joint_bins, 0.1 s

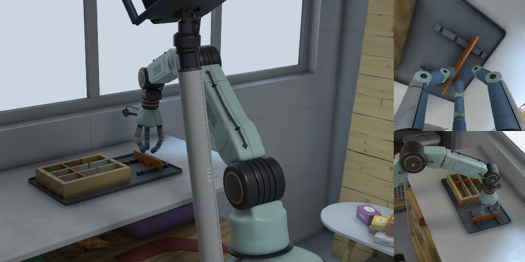R joints 14 30 71 5 63 75, 578 -139 910, 9 0 -100, -2 -100 -1, 21, tips 0 -18 146, 16 9 147, -16 9 147. Torso joints 156. Base. Camera -908 990 1515, 71 -65 -28, -67 -74 2

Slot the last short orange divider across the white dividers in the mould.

128 129 127 127 129 129 37 128 128 128 128 128 128 128 128 128 128 128 128 128
